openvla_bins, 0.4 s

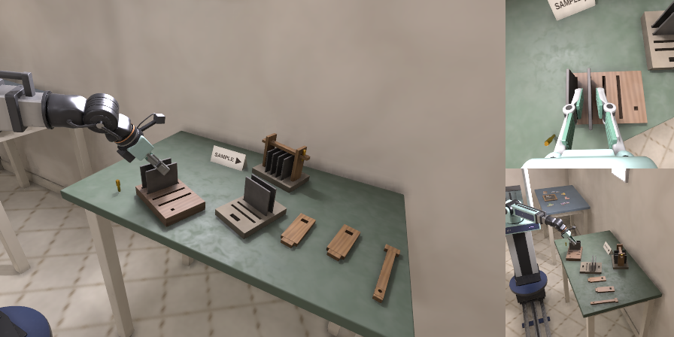R -272 -5 808, 34 54 77, 69 42 -59, 22. Base. Camera 1370, 9 -86 -50

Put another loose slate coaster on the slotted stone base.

128 128 128 128 128 128 0 128 128 128
